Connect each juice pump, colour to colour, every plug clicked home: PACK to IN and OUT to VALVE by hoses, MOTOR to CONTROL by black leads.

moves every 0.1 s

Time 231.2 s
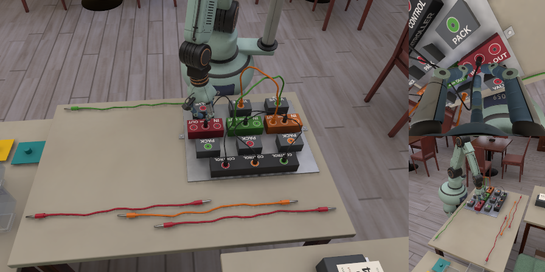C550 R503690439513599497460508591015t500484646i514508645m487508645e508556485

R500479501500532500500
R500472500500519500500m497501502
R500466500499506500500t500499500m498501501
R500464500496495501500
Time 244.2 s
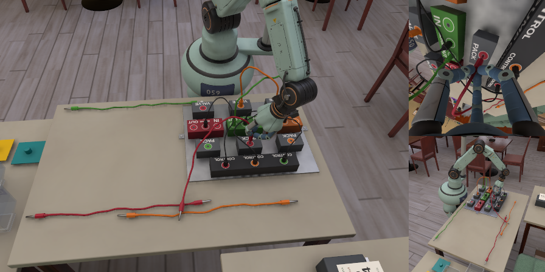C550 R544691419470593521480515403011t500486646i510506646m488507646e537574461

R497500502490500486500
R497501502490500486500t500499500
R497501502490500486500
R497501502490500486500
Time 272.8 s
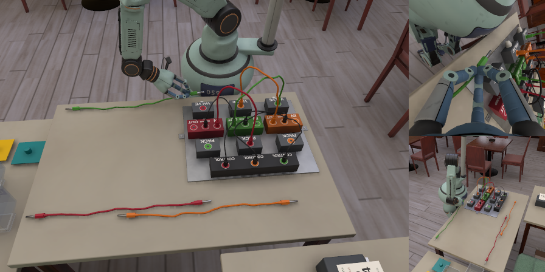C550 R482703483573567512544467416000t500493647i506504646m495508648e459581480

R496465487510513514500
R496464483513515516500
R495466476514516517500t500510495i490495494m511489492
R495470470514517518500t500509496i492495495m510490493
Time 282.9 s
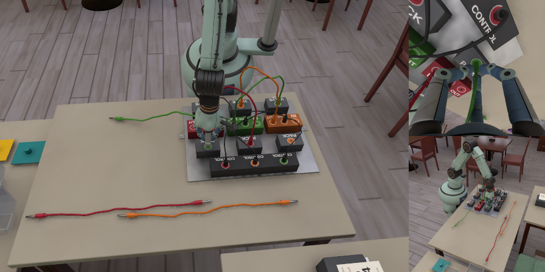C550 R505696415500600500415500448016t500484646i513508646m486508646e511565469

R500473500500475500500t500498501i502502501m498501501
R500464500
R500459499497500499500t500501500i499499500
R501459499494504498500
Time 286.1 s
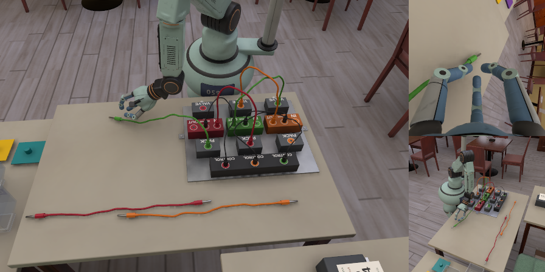C550 R427705458424564507476462589020t500482647i515509647m484509647e484579460

R495508495500507500500
R491517491500514500500
R491520491501516500500
R494518494500514500500
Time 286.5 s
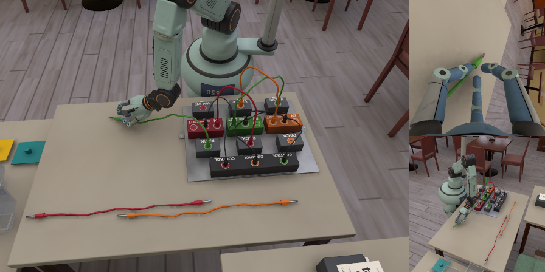C550 R424712455427564522494461592020t500482647i515509647m484509647e482586455

R497513497500508500500
R499509499
R500505500
hold
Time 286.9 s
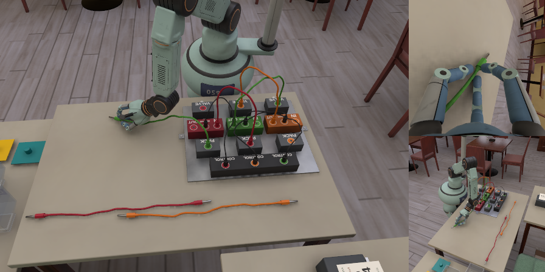C550 R423715454427564525498462592018t500484646i515509647m485510647e481590452

hold
R500503501t500502501i495497500m504496500
R500505501t500503501
R500505500t500503501i495497499m504496500
R500505500t500502501i495497499m504496500
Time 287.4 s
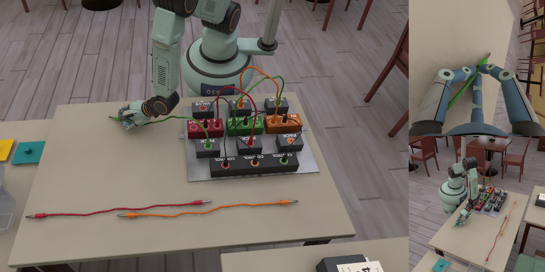C550 R423715454427564525498462592008t500490645i512507647m490508647e481591452

Rt500502501i499499499
Rt500502501m504496500
Rt500501499i493496496m504495497
Rt500504498i489494495m508493495
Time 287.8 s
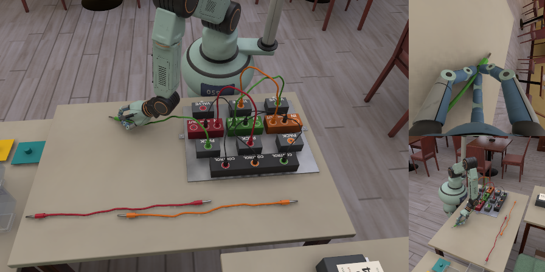C550 R423715454427564525498462592006t500491646i511507647m491507647e481591452

R499501502
R499497502
R499492502
R500487501
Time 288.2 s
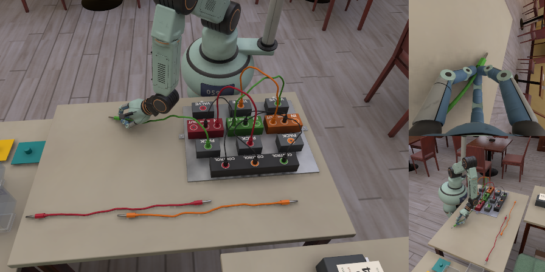C550 R423713455428564525498462592003t500491646i507504646m492507647e481589453

R500483500
R500482500
R500489500
R500496500
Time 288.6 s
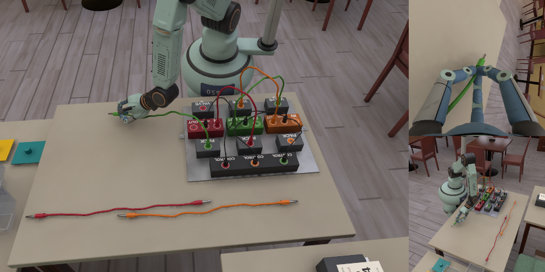C550 R423707455428564525498462592002t500491646i506504645m492507647e483584456

hold
hold
R505486491496496499500
R511471482491491497500
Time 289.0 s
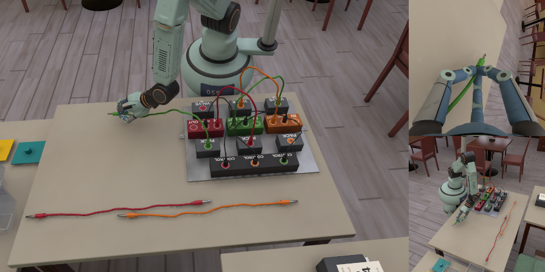C550 R425703451428566519493466594002t500491646i506504645m492507647e485581458

R516464477489488496500
R517463473489486495500
R518465468489485494500
R519468465489484494500
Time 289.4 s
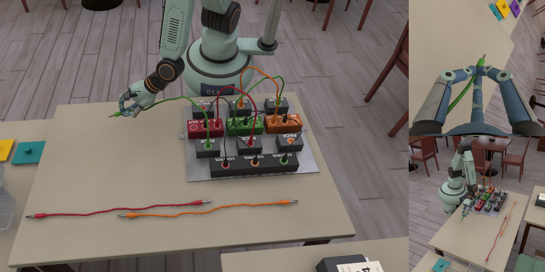C550 R433687438432573492471483594002t500491646i506504645m492507647e495565473

R520472462490483495500
R520474461491483495500
R520475461492484496500
R521474461492483496500
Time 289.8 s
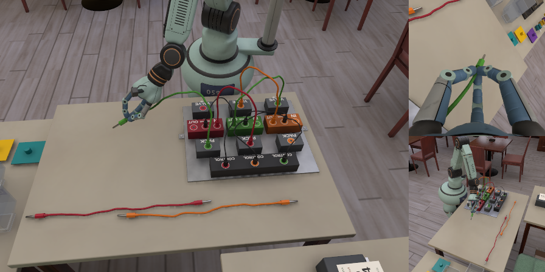C550 R442676420442574467448497585002t500491646i506504645m492507647e502558483

R523475462493482496500
R527477465495482496500
R533479468497482496500
R537480471498481496500
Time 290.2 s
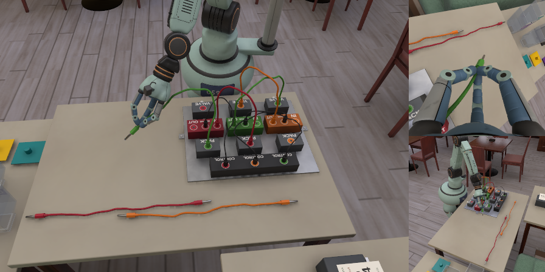C550 R454667407456575450429505570002t500491646i506504645m492507647e506555489

R540481474499480496500
R542482476500480496500
R543482476500480496500
R543483476501480497500t500505497i494496496m509493494
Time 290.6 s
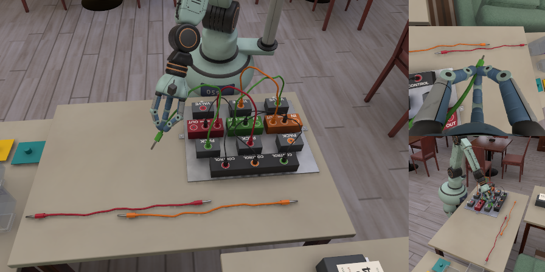C550 R475659395479576439410510543002t500491646i506504645m492507647e510553493

R543482475501480498500t500506497i493495496m510492494
R544483476502480499500t500507497i492495495m511492493
R546485482503480499500t500504498i496497497m508494495
R549488488504479499500
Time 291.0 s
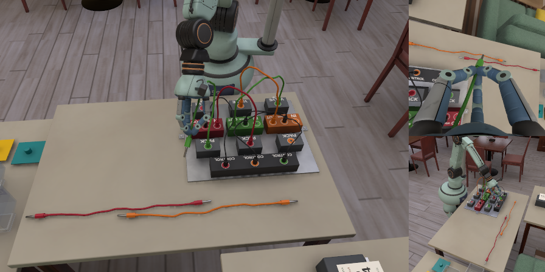C550 R495653387499579439402510515002t500491646i506504645m492507647e512553494

R551492497506479499500
R552496504507479500500
R551498509508479501500t500505498i494496497m509493495
R551499511508479501500
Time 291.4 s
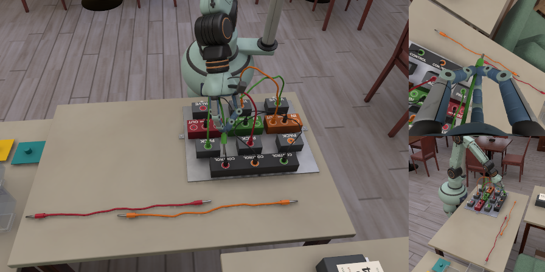C550 R518651389515585450402508484002t500491646i506504645m492507647e514553494

R550500512508479502500t500504498i496497497m508494495
R550500513509479503500i496497497
R548502518510479504500
R545504524510479504500
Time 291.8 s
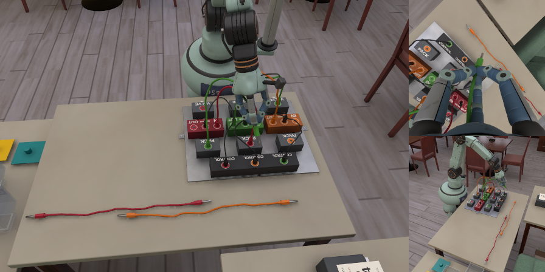C550 R539652397523592468411507455002t500491646i506504645m491506647e517553493

R539506531511479505500
R533508538512480507500
R529510541513480508500
R527511542514481509500
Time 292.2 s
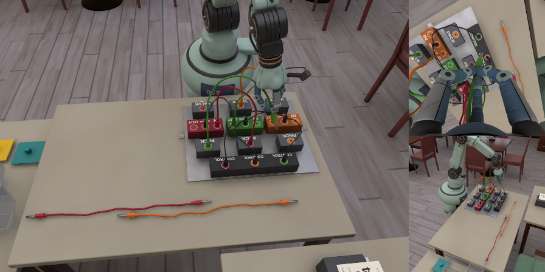C550 R553655415518598492427507432002t500491646i506504645m491506647e520553493

R522516543515481510500
R516522543516481512500
R506529540518482514500
R498533535519485515500
